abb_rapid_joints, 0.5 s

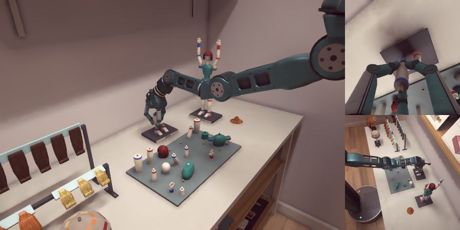R joints 4 58 34 26 -55 136, 733 -8 71, 10 -1 -100, -86 -51 -8, 13, tips 0 -14 152, 13 7 151, -13 8 152. Torso joints 598. Base. Camera -10 674 596, 61 -66 -44, -74 -67 -2
MoveAbsJ [4.1,58.1,33.8,26.4,-54.7,136.0], vmax, fine, tool0;
g_MoveTo 12.7;
Set_thumb [0.0,-14.0,151.5];
Set_index [12.6,7.3,151.3];
Set_middle [-13.4,7.7,151.5];
Set_torso [597.8];
Set_base [0.0,0.0,0.0];

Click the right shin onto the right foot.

MoveAbsJ [4.1,58.2,32.7,26.7,-53.7,135.4], vmax, fine, tool0;
g_MoveTo 0.5;
Set_thumb [0.0,3.3,142.1];
Set_index [-9.2,-5.6,136.5];
Set_middle [9.4,-6.2,135.8];
